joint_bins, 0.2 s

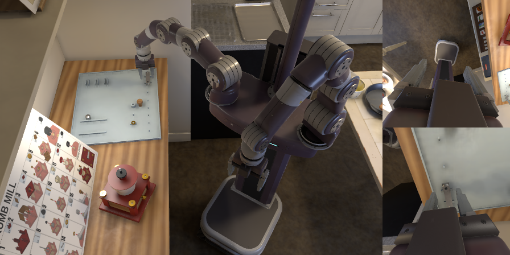R joints 106 73 15 47 0 45 -145, -84 -698 78, 0 0 -100, 63 -78 0, 48. L joints -25 7 16 117 0 40 24, 344 56 337, 0 0 -100, 0 -100 0, 94. Torso joints 880. Base. Camera 906 199 1292, -53 -33 -78, -53 85 0

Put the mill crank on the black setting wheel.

129 132 126 124 128 130 127 130 128 128 128 128 128 128 128 255 128 128 128 128
